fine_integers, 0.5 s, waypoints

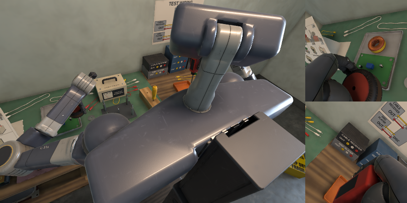R 397 -373 321, 0 0 -100, 100 0 0, 36, tips 15 13 124, 21 64 126, 4 64 127, -13 55 121, -28 56 109. L 451 295 199, 0 0 -100, -68 -73 0, 73, tips 15 -1 126, 24 -89 126, 6 -88 126, -10 -42 56, -22 -42 51. Base. Camera -118 230 789, 57 -38 -73, -48 -87 8
39651,-37315,32082,-22178,-22212,59,3582,1505,1312,12419,2137,6409,12645,355,6380,12653,-1291,5475,12134,-2766,5636,10928,45090,29516,19883,29218,-11492,-10,7269,1535,-81,12587,2380,-8867,12559,620,-8832,12553,-998,-4225,5592,-2196,-4187,5073,0,0,0

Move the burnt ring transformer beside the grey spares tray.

39601,-37322,32188,-22177,-22211,63,2083,1644,4913,11520,1970,4114,11756,440,5084,12143,-1279,5427,12114,-2764,5632,10929,43620,36740,17312,30603,-7010,33,5772,1536,-3281,12486,2199,-6876,12438,622,-6946,12213,-1004,-4284,5586,-2160,-4188,5060,-1,6,4
